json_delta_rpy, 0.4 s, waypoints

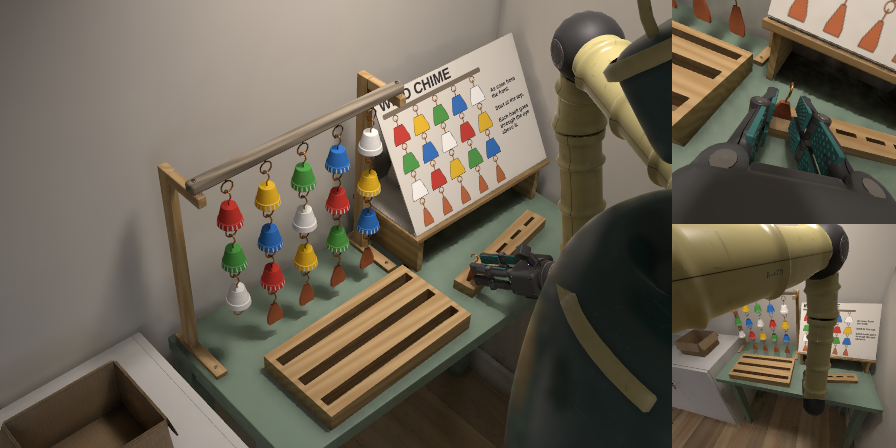R 676 -355 63, 87 26 -43, 29 -96 0, 26. Camera -308 685 1403, 63 -42 -66, -55 -83 1

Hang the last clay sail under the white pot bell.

{"arm": {"position": {"x": 1.0, "y": 0.1, "z": -0.3}, "grip": 0.00}}
